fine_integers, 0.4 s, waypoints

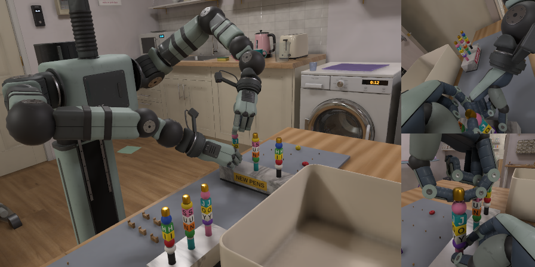R 541 102 67, -6 74 -67, 100 8 0, 2, tips 14 29 104, 14 48 105, 6 38 53, -8 36 47. L 543 104 141, -20 -17 -96, -64 77 0, 1, tips 14 -28 90, 18 -47 92, 6 -37 55, -8 -34 50. Base. Camera 1003 -509 410, -65 69 -32, 74 67 -8
54072,10176,6720,-16486,-17790,-7369,177,1432,2854,10403,1426,4823,10496,590,3761,5268,-816,3639,4699,54337,10432,14132,9793,-27156,1298,117,1369,-2801,8983,1774,-4657,9169,558,-3700,5534,-811,-3376,4983,0,0,0

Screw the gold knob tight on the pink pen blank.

54036,10208,6683,-16480,-17795,-7365,0,1453,3703,10136,1498,4005,10209,584,3762,5299,-814,3642,4691,54237,10341,14048,7892,-27714,1011,164,1338,-2721,8955,2061,-4719,9197,558,-3701,5529,-812,-3374,4968,0,3,0
